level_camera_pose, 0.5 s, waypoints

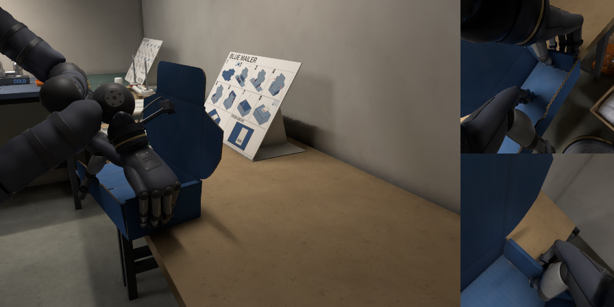R -120 338 581, -2 99 13, 72 10 -69, 3, tips 16 27 122, 21 47 125, 5 45 125, -13 47 122, -28 49 109. L -245 343 673, -17 99 -4, -96 -17 -23, 96, tips 15 11 123, 21 -105 124, 3 -104 125, -13 -107 122, -28 -104 102. Base. Camera 1170, 0 34 94, 100 -1 0
R470585395498599513572510431003t500500500i500500500m500500500r500500500l500500500 L439586418483599496404483477096t500500500i500500500m500500500r500500500l500500500 B500500500

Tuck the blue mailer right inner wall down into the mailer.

R470585395498599513572511432000t500531487i497475485m501488492 L438589419479598495405479478095t500500499m504491500r500501500
